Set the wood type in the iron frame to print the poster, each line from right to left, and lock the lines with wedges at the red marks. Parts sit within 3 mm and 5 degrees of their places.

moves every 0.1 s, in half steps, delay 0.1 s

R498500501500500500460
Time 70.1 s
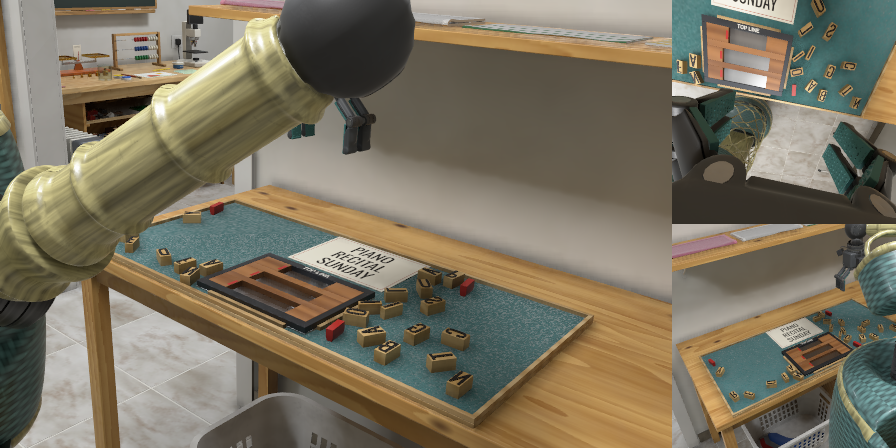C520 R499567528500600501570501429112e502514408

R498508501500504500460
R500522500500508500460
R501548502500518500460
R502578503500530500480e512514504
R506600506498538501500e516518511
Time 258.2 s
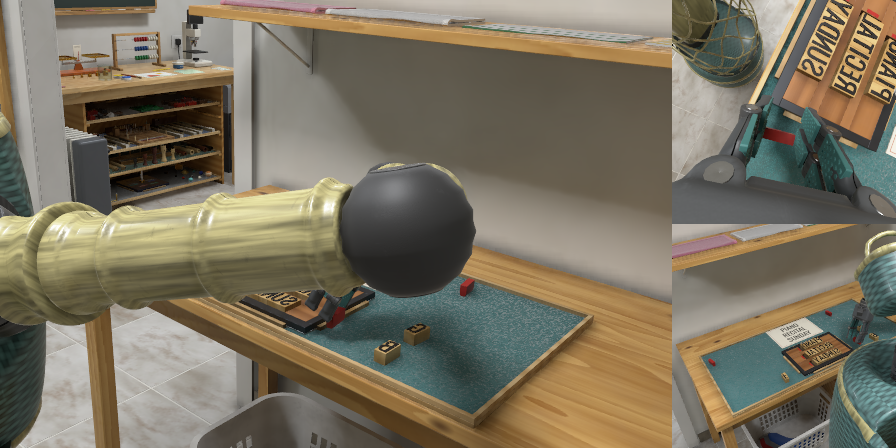C520 R502631523464591521551500586039e516553393

R472476575497506502500
R463486597495508503500
R458494609495510503500
R457500615496510505500e512458628
R458500616498510504500e509470628
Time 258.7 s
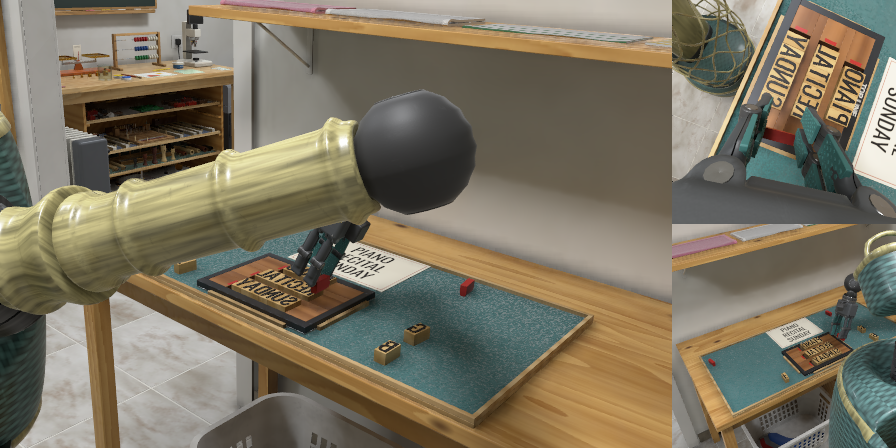C520 R494625544463591520555505583039e519541417

R458500616498510504500e502474627
R457500615498510504500e496478626
R460508608497508502500e492488619
R465514598497508502500
R475518571499506503500
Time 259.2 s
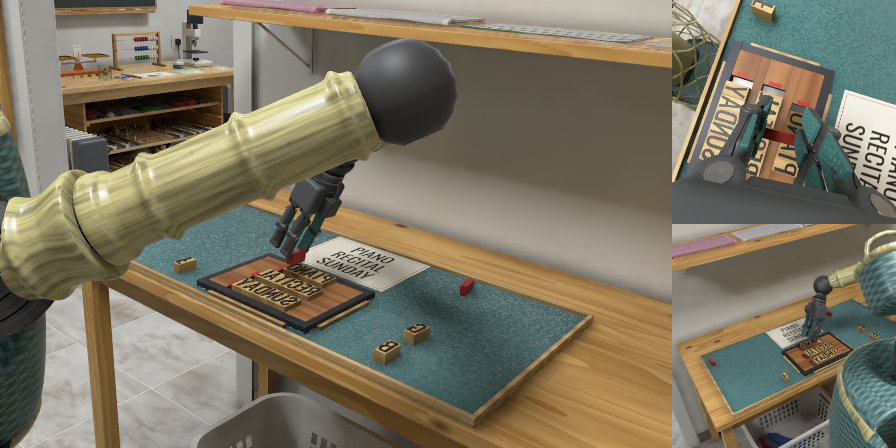C520 R483626575461590518561510578039e519534451

R485516541501504502500
R494510517
R499504503500502500500
hold
hold
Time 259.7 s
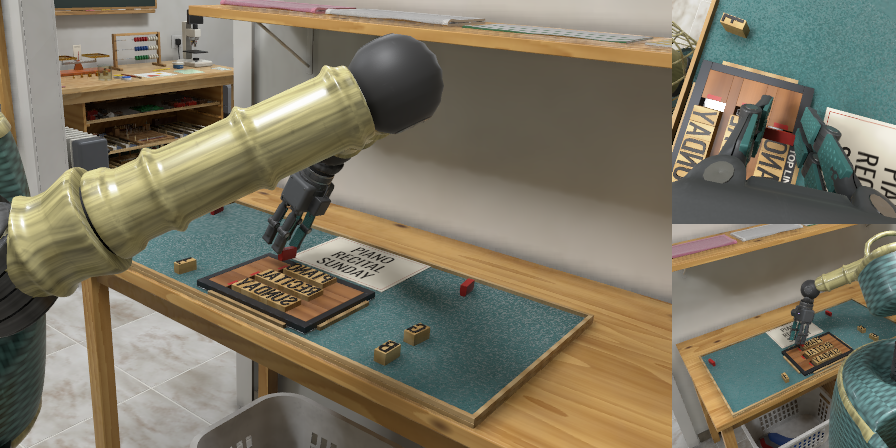C520 R479629585461590519564512576039e518534463

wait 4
R500500500
hold
hold
R501512497
R501526497
R499528498
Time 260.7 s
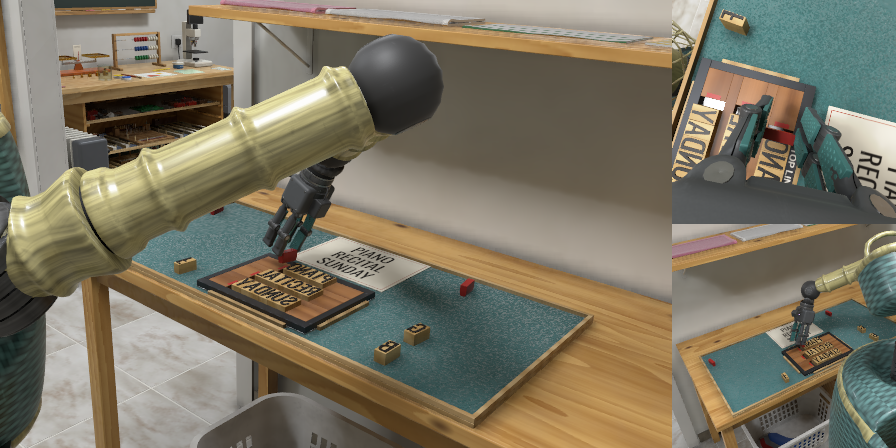C520 R479631585461590519564512576039e518534463

R500520500
R504512502
R506504506
R501506502508500493500
R495508496513500487500
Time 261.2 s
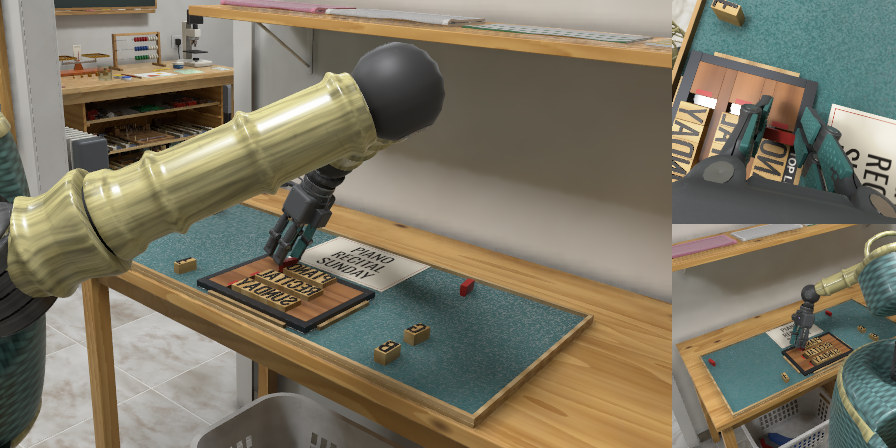C520 R480635585461590519564512576039e519537465

R496510493513500487500
R497508495508500493500
R498504497
R501500497502500499500
hold
